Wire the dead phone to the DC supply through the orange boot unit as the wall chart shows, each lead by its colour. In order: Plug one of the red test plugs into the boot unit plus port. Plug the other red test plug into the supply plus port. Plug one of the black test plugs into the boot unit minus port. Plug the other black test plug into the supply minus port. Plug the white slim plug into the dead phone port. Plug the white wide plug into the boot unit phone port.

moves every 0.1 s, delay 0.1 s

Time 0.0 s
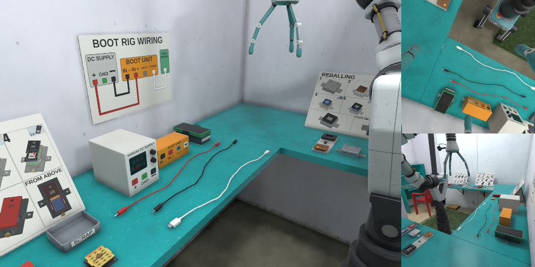C522 R564521478500600500435500424175t500404700i583548700m417548700e644473493

R500501498
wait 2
R500501498e513505507
Re514502507
R500501498e515499507
Re515498508
Re516496508
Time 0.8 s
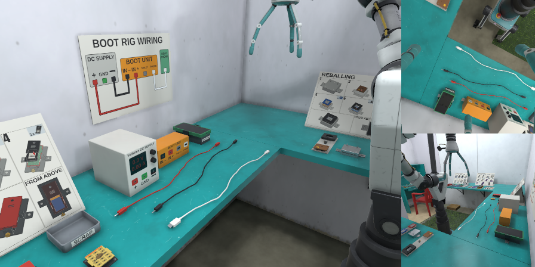C522 R564521478500600500435500424175t500404700i583548700m417548700e645470494

Re516494508
Re516492507
Re516492508
Re516491508
Re516491508
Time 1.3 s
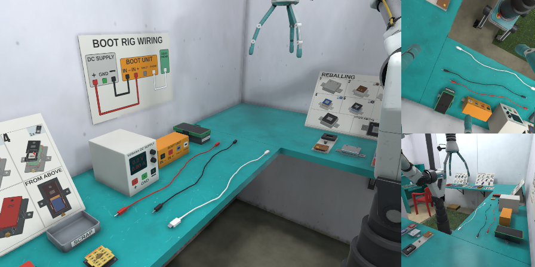C522 R564521478500600500435500424175t500404700i583548700m417548700e646463494

Re516491508
Re516491508
Re516491508
Re516492509
R500500498e516492509
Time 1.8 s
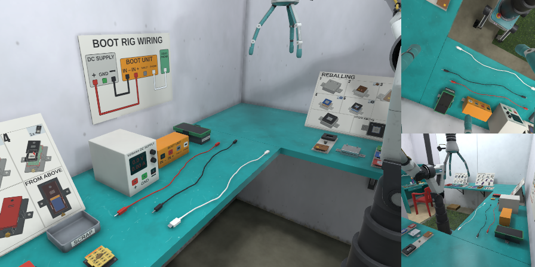C522 R564521478500600500435500424175t500404700i583548700m417548700e647454495

Re515493509
R500499498e515495508
Re515498507
Re515501507
hold
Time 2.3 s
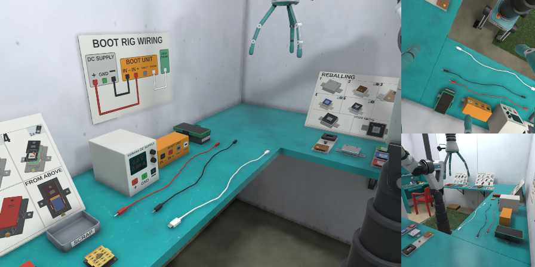C522 R564521478500600500435500424175t500404700i583548700m417548700e647448496

hold
hold
hold
Rt500504499i496498499m504498499
Rt500516503i485491504m515491504
Rt500526506i477487506m523487506
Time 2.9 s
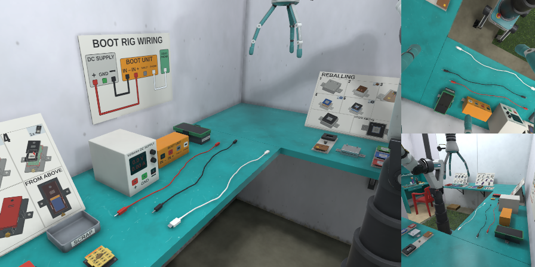C522 R564521478500600500435500424173t500407699i580546700m420546700e647448496

Rt500526505i477487505m523487505
Rt500527503i477487503m523487503
Rt500527501i477487501m523487501
Rt500526500i477487500m523487500
Rt500526498i479488499m521488499
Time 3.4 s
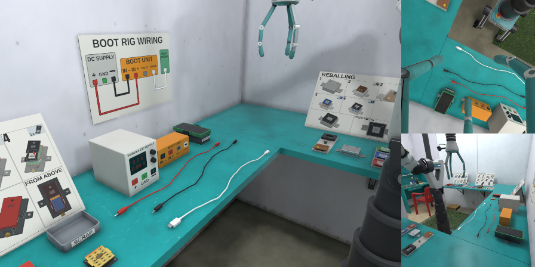C522 R564521478500600500435500424085t500452706i543525706m457525706e647448496

Rt500526496i484491497m516491497
Rt500525495i489493497m511493497
Rt500525493i492495496m508495496
Rt500524491i494496496m506496496
Rt500523490
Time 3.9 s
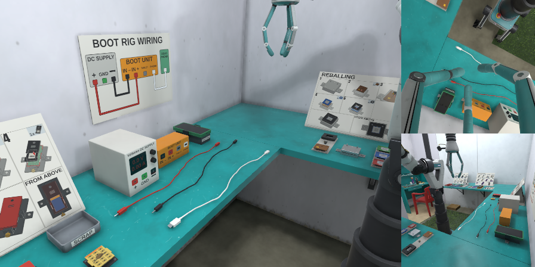C522 R564521478500600500435500424022t500495698i520512701m480512701e647448496

Rt500523489i498499499m502499499
Rt500522487
R499500498t500521486
R499500497t500519485
Rt500518484
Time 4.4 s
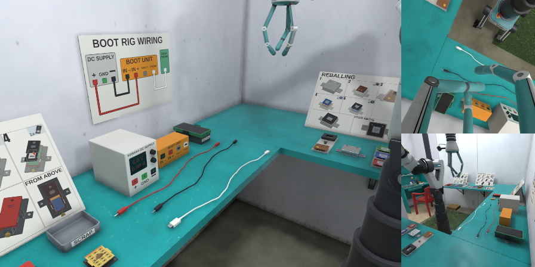C522 R564521478500600500435500424035t500532678i517510700m483510700e647448496

Rt500517483
Rt500512485
hold
Rt500502496
hold
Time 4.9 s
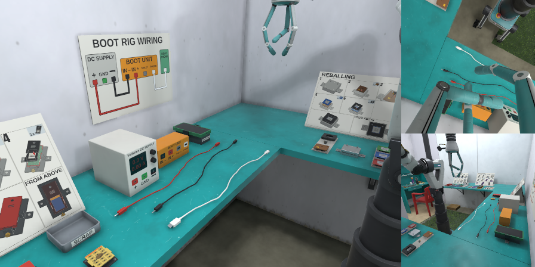C522 R564521477500600500435500424049t500553655i517510700m483510700e647448496

R499500499
R497501501501500500500
R492503504502499500500
R486507509503499500500e501511509
R479510514505498499500e494514511
R473514519506498499500e487518513
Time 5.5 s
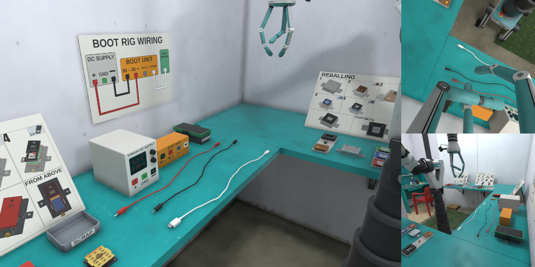C522 R560523481500600503436502423049t500553655i517510700m483510700e642448497

R467519522507497499500e481521513
R462523525508497499500e476525514
R457528526509497499500e472529514
R453533527509496499500e468534514
R451539526508496499500e465540513
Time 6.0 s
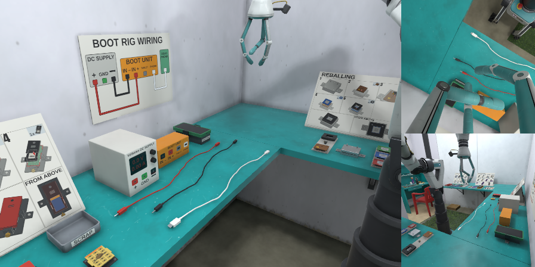C522 R543533493503599513440512421049t500553655i517510700m483510700e625456500

R450544524508496499500e464543511
R450550521508496499500e463548509
R451555518507497499500e462554507
R454560514506497498500e465559505
R459564510505498498500e468560502
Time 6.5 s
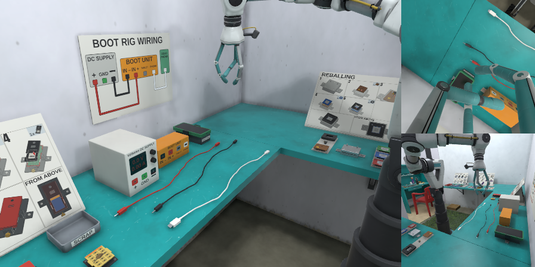C522 R522554503505597523444522420049t500553655i517510700m483510700e603476502

R464567506504498497500e472562499
R470568502503498497500e475562496
R477568499502499497500e481560495
R483566496502500497500e487556494
R489562494501500496500e488552492
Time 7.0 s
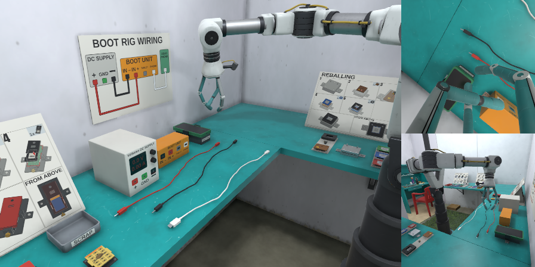C522 R510583505511596526447528420049t500553655i517510700m483510700e588501497

R493556492501500496500e493546492
R496548492500500496500e496539493
R499540492500500497500e500532495
R500530494500501498500e503525498
R500519495
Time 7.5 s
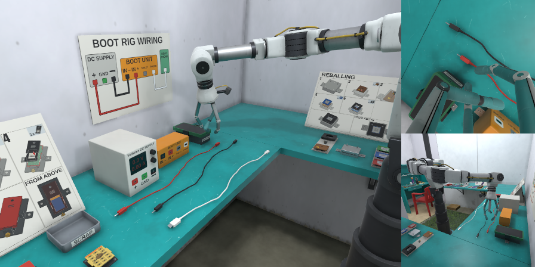C522 R509603503516595526448530420049t500553655i517510700m483510700e582517492

R500510496
hold
hold
hold
R504509504501500501500
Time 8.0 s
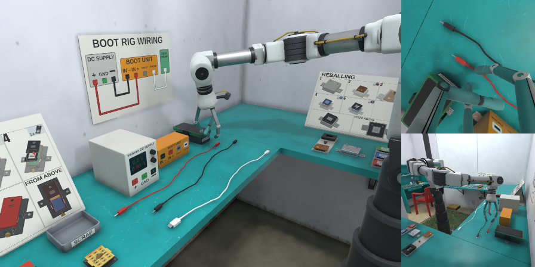C522 R509605502517595526448531420049t500553655i517510700m483510700e582519491

R508518510
R510525512502500502500
R508527511502500503500
R506526507
R504523504501500502500
